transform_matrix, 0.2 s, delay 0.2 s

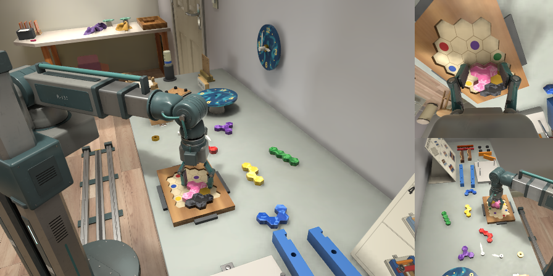R 111 -575 945, 0 0 -100, 33 -94 0, 65. Base. Camera -442 -978 1497, 72 47 -51, 52 -85 -5
matrix: 0.943 0.333 -0.001 0.111 0.333 -0.943 -0.003 -0.575 -0.002 0.003 -1.000 0.945; gripper: 0.065
base: 0.000 0.000 0.000

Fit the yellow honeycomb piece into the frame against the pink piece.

matrix: 0.943 0.333 -0.001 0.111 0.333 -0.943 -0.004 -0.575 -0.003 0.004 -1.000 0.949; gripper: 0.063
